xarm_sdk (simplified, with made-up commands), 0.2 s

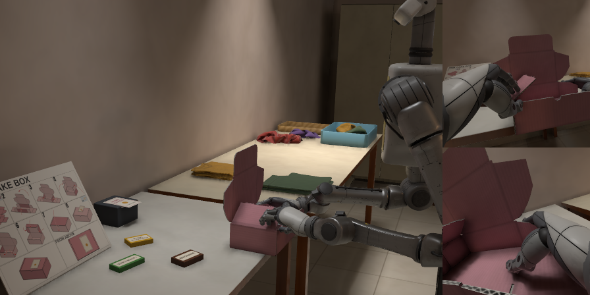R 519 -74 811, 29 84 -46, 94 -15 31, 74, tips 12 12 134, 24 104 135, 7 101 135, -12 97 131. L 404 139 874, 56 -54 -63, -79 -11 -60, 24, tips 17 -39 131, 24 -77 135, 6 -81 134, -11 -97 132. Base. Camera -40 1653 1429, 38 -90 -19, -92 -40 2
right.set_servo_cartesian([518.7, -74.2, 811.5, 146.1, -56.1, 109.9])
right.set_gripper_position(609)
right.move_thumb(12.2, 11.7, 134.3)
right.move_index(24.3, 103.5, 135.3)
right.move_middle(6.6, 100.8, 135.1)
right.move_ring(-11.6, 96.8, 131.2)
left.set_servo_cartesian([403.9, 138.8, 873.6, -136.3, -29.4, -106.9])
left.set_gripper_position(200)
left.move_thumb(16.9, -38.5, 130.7)
left.move_index(24.1, -77.3, 134.7)
left.move_middle(6.2, -81.1, 134.3)
left.move_ring(-11.1, -96.6, 131.7)
base.move(0.0, 0.0, 0.0)

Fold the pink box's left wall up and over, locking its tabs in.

right.set_servo_cartesian([519.7, -74.1, 799.6, 144.4, -54.2, 111.6])
right.set_gripper_position(695)
right.move_thumb(10.3, 0.7, 133.8)
right.move_index(24.2, 101.8, 135.6)
right.move_middle(6.6, 100.6, 135.1)
right.move_ring(-11.7, 96.6, 131.2)
left.set_servo_cartesian([408.2, 137.1, 872.8, -134.9, -28.4, -108.0])
left.set_gripper_position(358)
left.move_thumb(13.9, -21.5, 133.7)
left.move_index(25.1, -80.3, 135.7)
left.move_middle(6.2, -80.0, 135.3)
left.move_ring(-11.1, -80.6, 131.7)
base.move(0.0, 0.1, 0.0)
